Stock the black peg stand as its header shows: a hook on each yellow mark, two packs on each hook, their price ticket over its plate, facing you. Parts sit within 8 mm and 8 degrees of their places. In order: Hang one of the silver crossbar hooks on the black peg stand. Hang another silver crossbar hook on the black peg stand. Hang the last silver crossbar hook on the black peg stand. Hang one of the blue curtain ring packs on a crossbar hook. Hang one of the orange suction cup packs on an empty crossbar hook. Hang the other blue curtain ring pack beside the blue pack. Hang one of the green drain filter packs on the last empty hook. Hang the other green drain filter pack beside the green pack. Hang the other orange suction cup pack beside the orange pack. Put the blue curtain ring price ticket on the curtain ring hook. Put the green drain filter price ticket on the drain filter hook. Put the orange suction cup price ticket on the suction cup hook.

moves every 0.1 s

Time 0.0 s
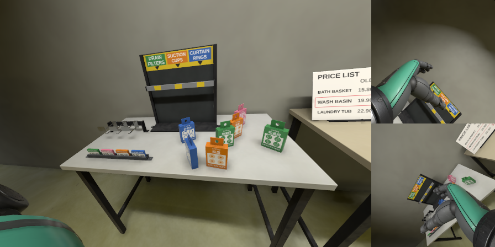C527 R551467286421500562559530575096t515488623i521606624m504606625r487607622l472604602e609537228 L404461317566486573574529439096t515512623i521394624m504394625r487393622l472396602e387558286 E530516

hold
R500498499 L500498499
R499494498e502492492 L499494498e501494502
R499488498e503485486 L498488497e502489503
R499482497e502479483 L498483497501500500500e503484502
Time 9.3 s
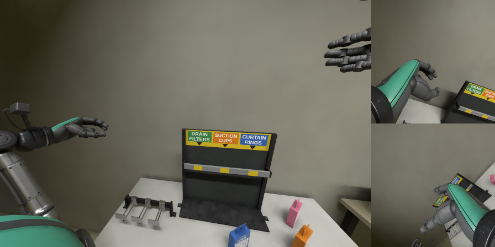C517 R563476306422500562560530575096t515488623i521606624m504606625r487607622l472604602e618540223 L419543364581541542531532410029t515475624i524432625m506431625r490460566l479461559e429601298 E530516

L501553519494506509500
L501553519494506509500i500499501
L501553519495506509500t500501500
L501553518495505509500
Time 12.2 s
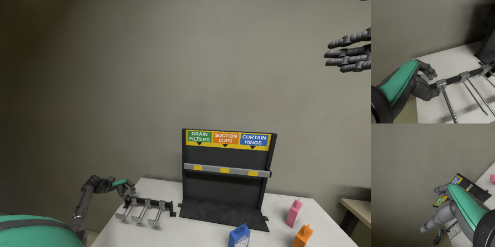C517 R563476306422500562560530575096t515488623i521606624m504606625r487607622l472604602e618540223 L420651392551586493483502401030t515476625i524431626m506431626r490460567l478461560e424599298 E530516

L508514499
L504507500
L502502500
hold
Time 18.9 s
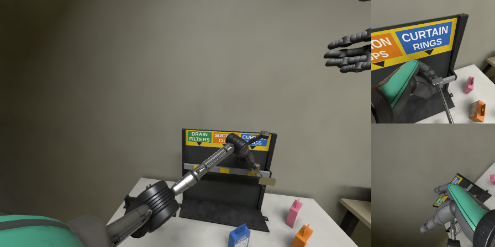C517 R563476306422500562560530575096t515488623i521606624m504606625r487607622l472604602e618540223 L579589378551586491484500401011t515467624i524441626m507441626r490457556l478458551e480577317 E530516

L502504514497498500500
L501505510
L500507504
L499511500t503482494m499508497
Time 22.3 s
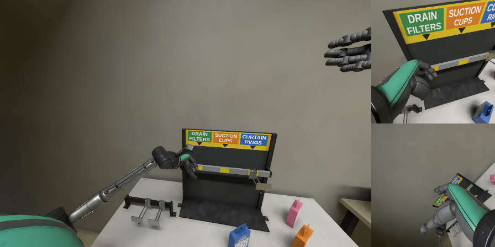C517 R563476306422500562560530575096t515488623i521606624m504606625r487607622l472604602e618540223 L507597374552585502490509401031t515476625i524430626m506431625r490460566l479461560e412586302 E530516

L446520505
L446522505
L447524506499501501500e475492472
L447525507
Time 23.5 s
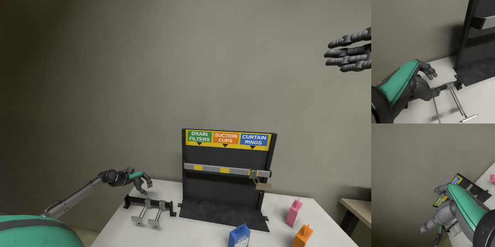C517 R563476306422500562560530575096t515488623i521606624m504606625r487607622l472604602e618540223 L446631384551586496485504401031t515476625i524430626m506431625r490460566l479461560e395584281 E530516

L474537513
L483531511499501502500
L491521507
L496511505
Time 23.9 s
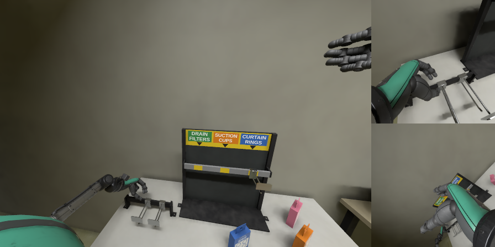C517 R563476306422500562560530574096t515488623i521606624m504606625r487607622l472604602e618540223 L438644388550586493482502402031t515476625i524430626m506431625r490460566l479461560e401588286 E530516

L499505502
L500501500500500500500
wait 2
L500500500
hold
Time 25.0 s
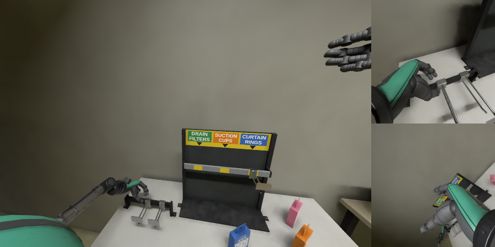C517 R563476306422500562560530575096t515488623i521606624m504606625r487607622l472604602e618540223 L440650389550586493482502402031t515476625i524430626m506431625r490460566l479461560e404591288 E530516

L509516500
L505510499
hold
hold
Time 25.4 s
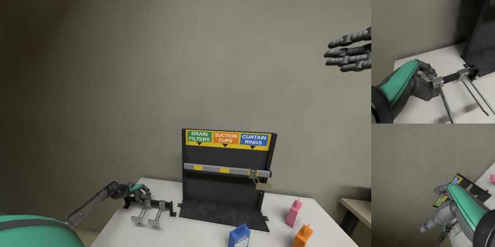C517 R563476306422500562560530575096t515488623i521606624m504606625r487607622l472604602e618540223 L442655389550586492482502402031t515476625i524430626m506431625r490460566l479461560e407593288 E530516

hold
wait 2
Lt500494500i499506500m500505500
hold
Lt500494500i500506500m500505500
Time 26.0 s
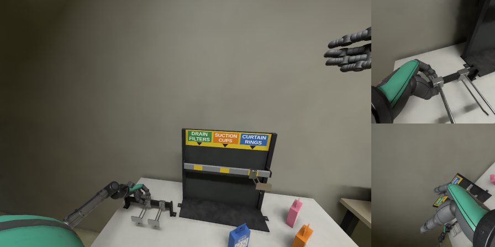C517 R563476306422500562560530575096t515488623i521606624m504606625r487607622l472604602e618540223 L442655389550586493482502402021t515471625i523435626m506435625r490460566l479461560e407593288 E530516

Lt500495500i500506500m500505500
Lt500495500i500506500m500505500
Lt500495500i500506500m500505500
Lt500499500i500502499m500505500
Lt501493498i499505498m500502499l500500499
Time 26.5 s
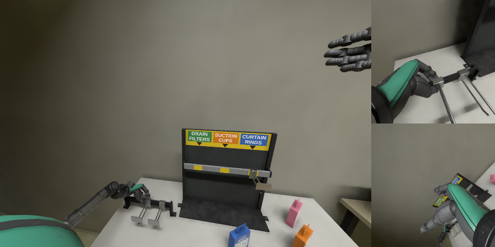C517 R563476306422500562560530575096t515488623i521606624m504606625r487607622l472604602e618540223 L442655389550586493483502402014t515468625i524439626m506440626r490460566l479461560e407593288 E530516

Lt501487495i498508497m500505497r500500497l500500498
Lt502481493i498510497m499507496l501500497
L500496500r500500497
L500489500i499510497r500500497l501499497
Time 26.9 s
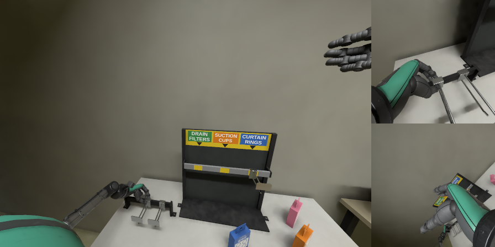C517 R563476306422500562560530575096t515488623i521606624m504606625r487607622l472604602e618540223 L442654389550586493482502402012t515466624i524440626m506440625r490460563l479461557e407593288 E530516

L501482500500499500500m500508497r500500497
L501477500l500500498
L502474500r500500497l500500498e488487499
L505472500e488486500
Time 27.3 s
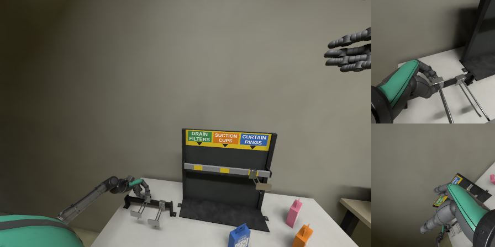C517 R563476306422500562560530575096t515488623i521606624m504606625r487607622l472604602e618540223 L443645389550586493483502401012t515467624i524441626m507440625r490460560l479460554e403589287 E530516

L514469500r500499497l500499498e489486501
L527467500
L538464498
L543463496r499499499l500499499
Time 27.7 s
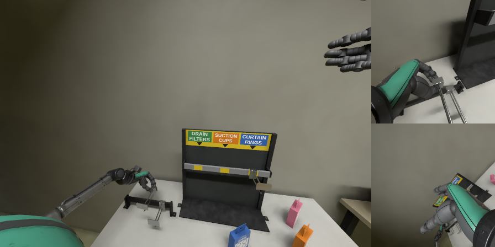C517 R563476306422500562560530575096t515488623i521606624m504606625r487607622l472604602e618540223 L454631389550586493484502401011t514467624i524441626m507440625r490459557l479460552e399584288 E530516

L545464492499500500500
L546466489
L546468486r500499499l500499499
L546470484
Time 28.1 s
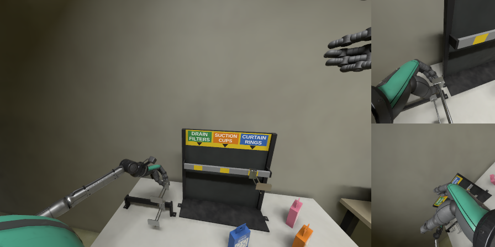C517 R563476306422500562560530575096t515488623i521606624m504606625r487607622l472604602e618540223 L473618384549587493484501401011t514467624i524441626m507440625r490458557l478458551e398580292 E530516

L547473481
L548475479
L548476479499500499500
L549477479
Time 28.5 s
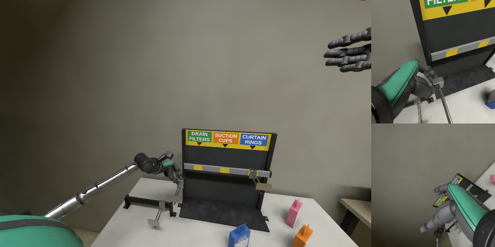C517 R563476306422500562560530575096t515488623i521606624m504606625r487607622l472604602e618540223 L492608376550586493484501401011t514467624i524441626m507440625r490458556l478458551e402581296 E530516

L549479480
L551481482
L552481486
L554482490t504482494r500499499
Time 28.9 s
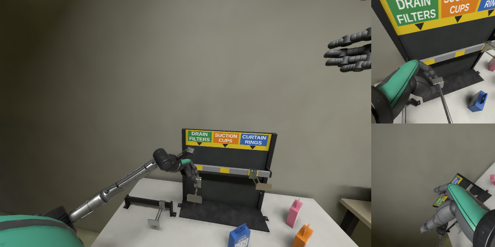C517 R563476306422500563560530574096t515488623i521606624m504606625r487607622l472604602e618540223 L513600370550586492484501401011t514467624i524441626m507440625r490458556l478458551e414586304 E530516

L553482498499500500500
L553483506
L551482515
L548483523
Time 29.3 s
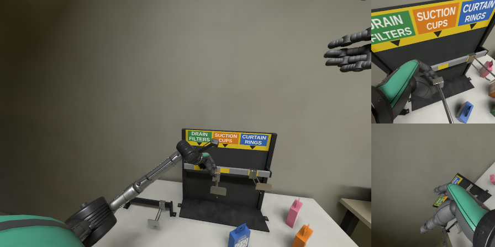C517 R563476306422500563560530574096t515488623i521606624m504606625r487607622l472604602e618540223 L534594373550586491484499401012t515467624i524441626m507440625r490457556l478458551e435589313 E530516

L540484527
L530488526
L519491520
L509495513
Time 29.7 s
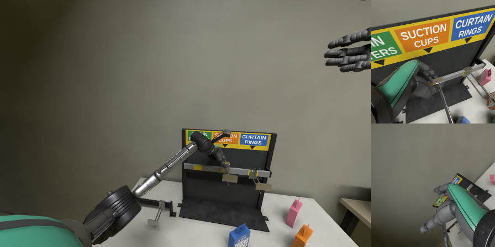C517 R563476306422500563560530574096t515488623i521606624m504606625r487607622l472604602e618540223 L545589382550586491484499401012t515467624i524441626m507440625r490457556l478458551e451584319 E530516

L503498507
L500500503500500500500
hold
hold
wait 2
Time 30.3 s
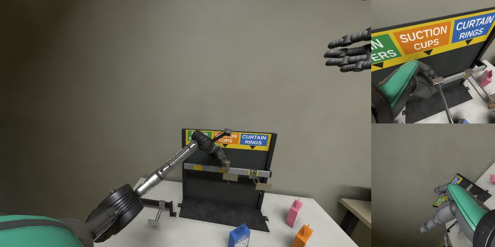C517 R563476306422500562560530575096t515488623i521606624m504606625r487607622l472604602e618540223 L546589383550586491484499401012t515467624i524441626m507440625r490457556l478458551e453583320 E530516

hold
L500499499
L500499500
L500501504499499500500
L500502509499498499500
L500504511498498499500
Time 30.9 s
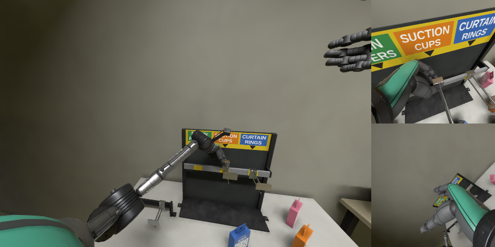C517 R563476306422500562560530575096t515488623i521606624m504606625r487607622l472604602e618540223 L546590385550586491485498401012t515467624i524441626m507440625r490457556l478458551e453583320 E530516

L499505510498498499500
L499506506
L500507502
L500510500
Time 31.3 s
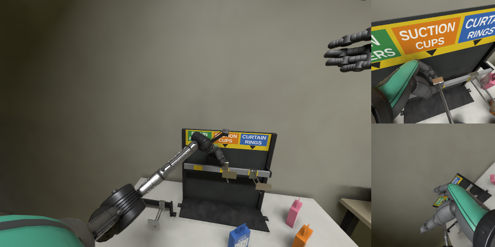C517 R563476306422500562560530575096t515488623i521606624m504606625r487607622l472604602e618540223 L546592387551585490486497401012t515467624i524441626m507440625r490457556l478458551e454583320 E530516

L500514500501500500500
L499516500
L499515500501500500500
L499512500e495503498
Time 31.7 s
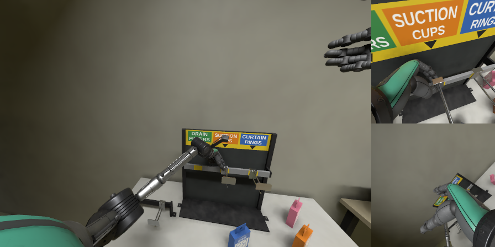C517 R563476306422500562560530575096t515488623i521606624m504606625r487607622l472604602e618540223 L546598387551586491486498401012t515467624i524441626m507440625r490457556l478458551e453585318 E530516

L500508499e496501499
hold
hold
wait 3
L500501500503499500500t502491497i499505498m500504498
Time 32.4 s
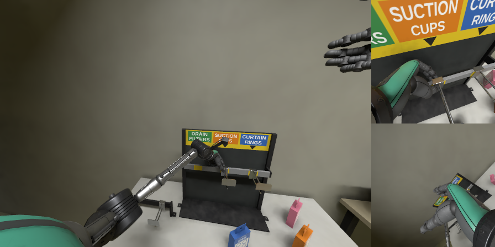C517 R563476306422500562560530575096t515488623i521606624m504606625r487607622l472604602e618540223 L546600387551586492486498401012t515467624i524441626m507440625r490457556l478458551e452586318 E530516

L500501499506497499500t499500500i500501500m500501500
L500500497510494499500t500501500i500499500m500499500
L500498496512492498500t500501500i500498500m500498500
L495490495510494498500t500502500i500497500m500498500
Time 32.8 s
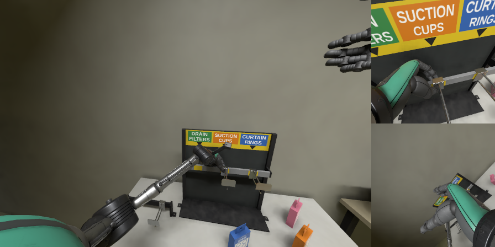C517 R563476306422500562560530575096t515488623i521606624m504606625r487607622l472604602e618540223 L546600387553585508495512401016t515469625i525439626m507438626r490457556l478458551e450589316 E530516

L487481494506497499500t500502500i500497500m500497500
L475475488t500507500i500491500m500492500r500502504l501502502
L464477481500501500500i499492500m500493500l500501503
L453485480498502500500i499495500r500502507l501502506
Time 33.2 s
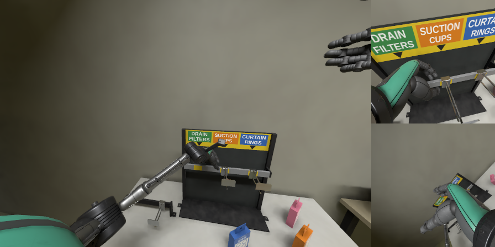C517 R563476306422500562560530575096t515488623i521606624m504606625r487607622l472604602e618540223 L535591381553584511496516401030t515475625i524430626m507431626r490459559l478459553e441589314 E530516

L446495483497503501500m499499500r500501505l500501504
L444506488497503501500r500500504e443490483
L444513493497502501500r500500502l500500502e442486480
L445519497497502501500r500500502e446484476
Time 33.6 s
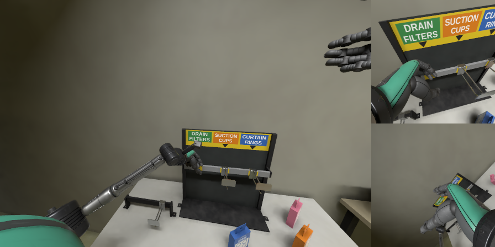C517 R563476306422500562560530575096t515488623i521606624m504606625r487607622l472604602e618540223 L512593377552585507493513401031t515476624i524430626m506430626r490459564l478460557e419586308 E530516

L446523499497502501500r500500502e451481474
L448526502498502501500r500500502l500500501
L450529504498502501500
L452532506498502500500l500500501
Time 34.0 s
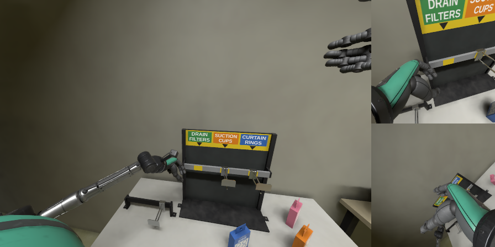C517 R563477306422500562560530575096t515488623i521606624m504606625r487607622l472604602e618541223 L492604378552585503490510401031t515476624i524430626m506430626r490460566l478460558e401578298 E530516

L454534507498502500500
L456538508498502501500
L458540509498502501500l501501501
L461542510498501501500
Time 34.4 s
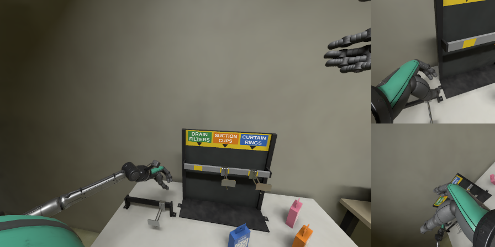C517 R563477306422500562560530575096t515488623i521606624m504606625r487607622l472604602e618541223 L474620381552586499487507401031t515476624i524430626m506430626r490459566l479461560e394574291 E530516

L464544510498501501500
L468546510498502501500
L471547510498502501500
L478541509499502501500
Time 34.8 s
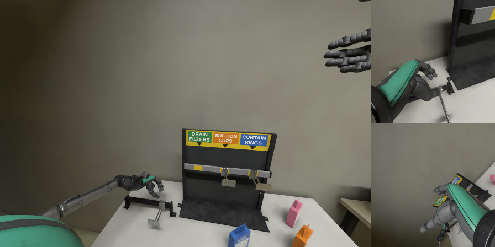C517 R563476306422500562560530575096t515488623i521606624m504606625r487607622l472604602e618540223 L461638385551586495485504401031t515476624i524430626m506430626r490460566l479461560e395577290 E530516

L486533507499502501500
L493521504
L496511502
L498504501
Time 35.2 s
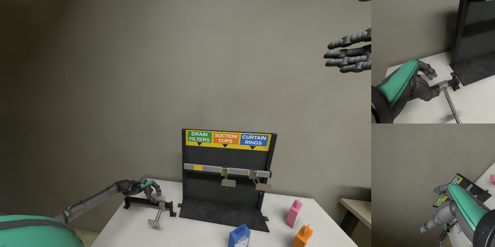C517 R563476306422500562560530575096t515488623i521606624m504606625r487607622l472604602e618540223 L458646386550586494483503402031t515476624i524430626m506430626r490460566l479461560e399583290 E530516

hold
hold
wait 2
L503506499499500500500
L507513498
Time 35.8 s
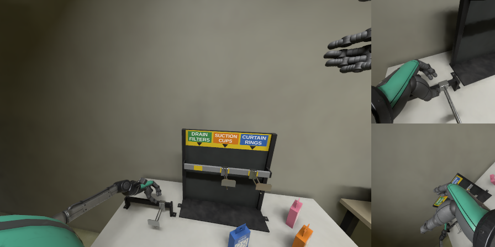C517 R563476306422500562560530575096t515488623i521606624m504606625r487607622l472604602e618540223 L459647386550586494483503401031t515476624i524430626m506430626r490460566l479461560e400584290 E530516

L511518498499500500500
L511518498
L508514499
L505509499
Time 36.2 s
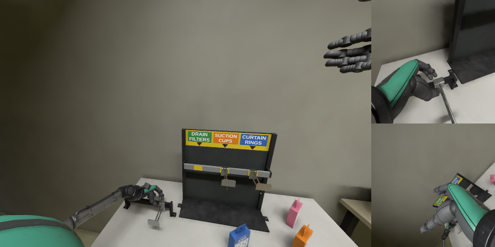C517 R563477306422500562560530575096t515488623i521606624m504606625r487607622l472604602e618540223 L463654385550586493483502401031t515476624i524430626m506430626r490460566l479461560e404588290 E530516

L502503500
hold
hold
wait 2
Lt500495500i500507500m500506500
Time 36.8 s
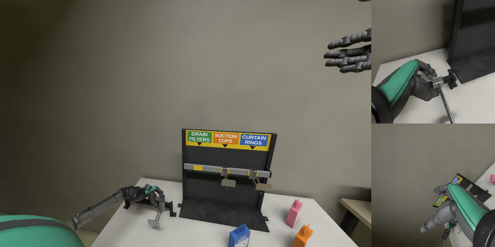C517 R563476306422500562560530575096t515488623i521606624m504606625r487607622l472604602e618540223 L463655385550586493483502401031t515476624i524430626m506430626r490460566l479461560e404589291 E530516

hold
Lt500495500i500508499m500506500
Lt500495500i500508499m500506500
Lt500496500i500507500m500506500
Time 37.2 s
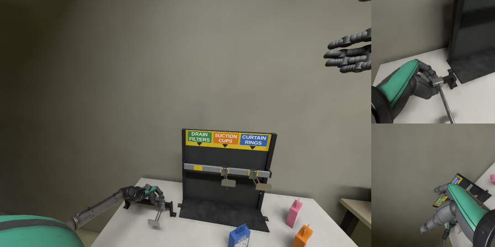C517 R563477306422500562560530575096t515488623i521606624m504606625r487607622l472604602e618540223 L463655385550586493483502401016t515470625i524439626m506438626r490460566l479461560e404589291 E530516

Lt500496500i500501500m500506500
Lt500495500m500501499
Lt501494498i499505498m500503498r500500499l500500499
Lt501488496i498510497m500506496r500500497l500500498
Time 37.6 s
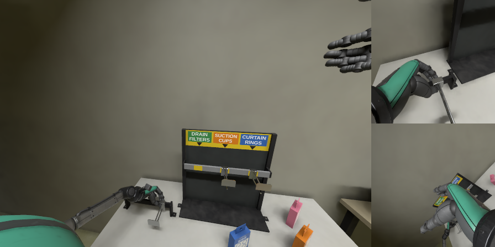C517 R563476306422500562560530575096t515488623i521606624m504606625r487607622l472604602e618540223 L463655385550586493483502401013t515467625i524439626m506439626r490460566l479461559e404589291 E530516

Lt502484494i498513496m500510495l501500497
L500496499i498512496r500500497
L500489499m499509497r500500497l501499497
L501482499t501485495r500500497
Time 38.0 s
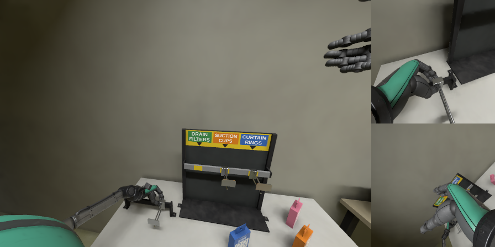C517 R563477306422500562560530575096t515488623i521606624m504606625r487607622l472604602e618540222 L463653385550586493483502401012t515467624i524440626m506440625r490460562l479461556e403588290 E530516

L501477499r500500497l500500498
L501474499r500500497l500500498
L503471499499500500500
L509465501t503483494i498509497r500499497l500499498
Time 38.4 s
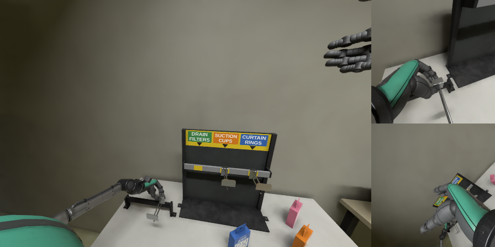C517 R563476306422500562560530575096t515488623i521606624m504606625r487607622l472604602e618540223 L464642385550586493483502401012t514468624i524442625m506441625r490460559l479460554e400583291 E530516

L517458501
L524453500
L528451497r499499499l500499499
L530451494
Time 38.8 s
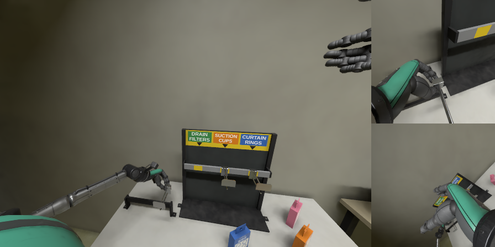C517 R563477306422500562560530575096t515488623i521606624m504606625r487607622l472604602e618540223 L474624385550586493483501401012t514468624i524442626m506441625r490459557l479459552e397576294 E530516

L531452492499500500500
L533454491r500499499l500499499
L534456490
L537457492
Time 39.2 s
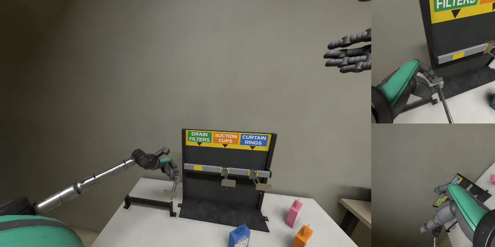C517 R563477306422500562560530575096t515488623i521606624m504606625r487607622l472604602e618540223 L487605381550586492484501401012t514468624i524442626m506441625r490458556l478458551e399573299 E530516

L540459494
L542464501
L544470509499500500500
L541478516
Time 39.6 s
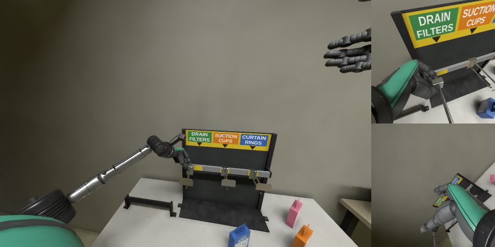C517 R563476306422500563560530574096t515488623i521606624m504606625r487607622l472604602e618540223 L504592383550586491484500401012t514468624i523442626m506441625r490458556l478458551e411577309 E530516

L533485518
L521493516
L512497510
L505498505
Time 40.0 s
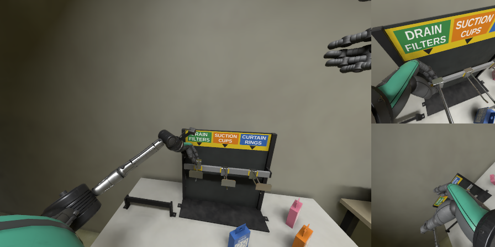C517 R563477306422500562560530574096t515488623i521606624m504606625r487607622l472604602e618540223 L512589388550586491483499401012t514468624i524442626m506441625r490458556l478458551e423579315 E530516

hold
hold
hold
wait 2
L500501505
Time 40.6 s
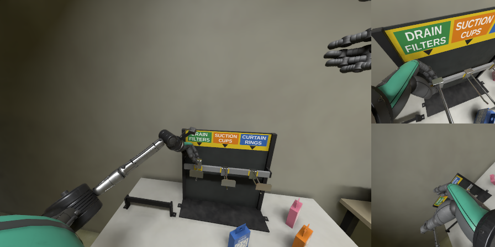C517 R563477306422500562560530575096t515488623i521606624m504606625r487607622l472604602e618540223 L513589388550586491484500401012t514468624i524442626m506441625r490458556l478458551e424579315 E530516

L501502509498499499500
L501504512
L501505511498499498500
L501505508
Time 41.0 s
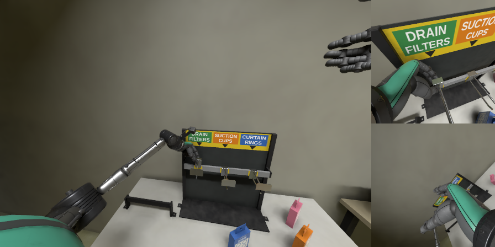C517 R563477306422500562560530575096t515488623i521606624m504606625r487607622l472604602e618540223 L513591392551585490485498401012t514468624i524442626m506441625r490458556l478458551e427579317 E530516

L500506503
L499510500
L499514500
L499516500
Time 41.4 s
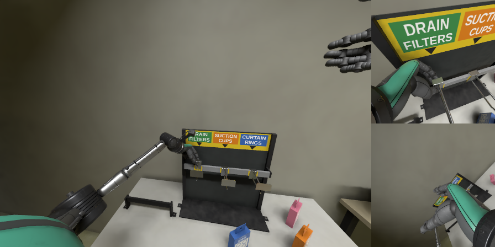C517 R563476306422500562560530575096t515488623i521606624m504606625r487607622l472604602e618540223 L513595393552585490485498401012t515468624i523442626m506442625r490458556l478458551e427580316 E530516

L500516500501500500500
L500512499
L500508499
hold
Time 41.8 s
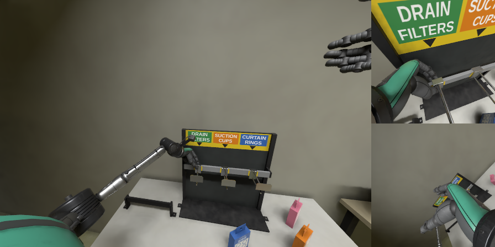C517 R563476306422500562560530575096t515488623i521606624m504606625r487607622l472604602e618540223 L513600393552585491485499401012t514468624i523442626m506442625r490458556l478458551e426582314 E530516

hold
L500501500
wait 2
L500501499502498500500t501491498i500504499m500503499
L500501499505496499500t499500500i500501500m500501500
